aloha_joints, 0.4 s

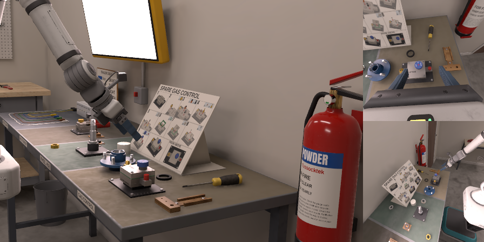R joints 42 9 138 90 26 57, 451 -223 185, 66 -1 -75, -2 -100 -1, 80. Torso joints 543. Camera -104 -1396 465, 52 83 -18, 85 -52 3
[0.735, 0.149, 2.415, 1.568, 0.451, 0.994, 0.73, 0.543]

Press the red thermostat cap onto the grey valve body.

done
